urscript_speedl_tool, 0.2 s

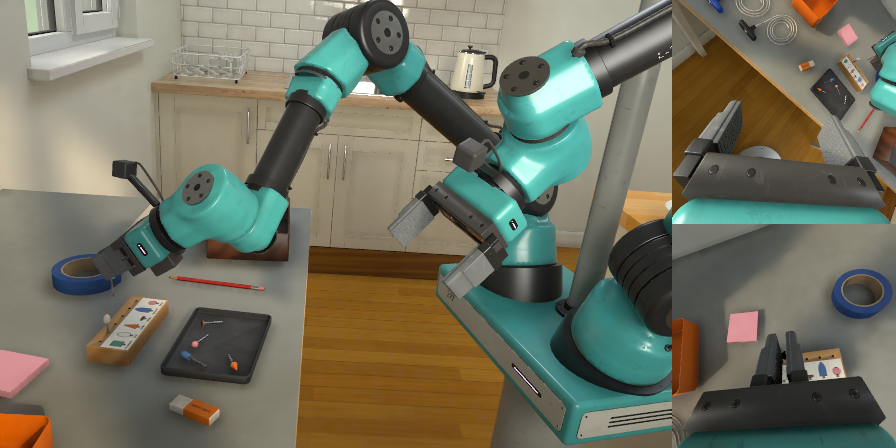R -292 382 765, -82 57 9, 11 1 99, 9. L 126 274 619, -67 70 -25, -50 -18 84, 94. Camera 509, 3 37 93, 100 -7 0

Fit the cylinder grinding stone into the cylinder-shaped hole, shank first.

speedl(in_tool([-0.002, -0.136, 0.003, 0.00, 0.00, 0.00]), a=5) # right
rq_move(235) # right
speedl(in_tool([0.000, -0.001, 0.000, 0.00, 0.00, 0.00]), a=5) # left
rq_move(0) # left
